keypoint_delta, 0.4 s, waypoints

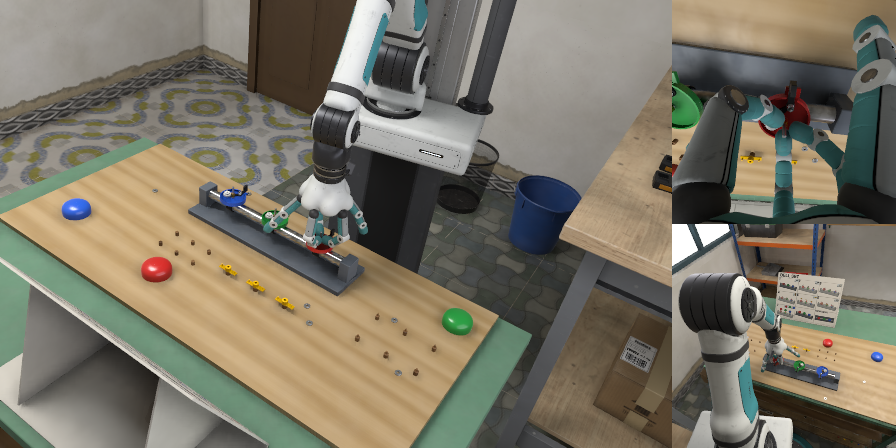R 57 732 954, 0 100 0, 17 0 -99, 10, tips 0 -13 133, 94 -31 143, 8 10 133, -8 11 133, -101 -33 139. Base. Camera 812, 7 58 81, 99 -12 0

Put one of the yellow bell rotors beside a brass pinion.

R500494500499501504500501495t500499500i516495488m500500500r500501500l489497491 B500500500
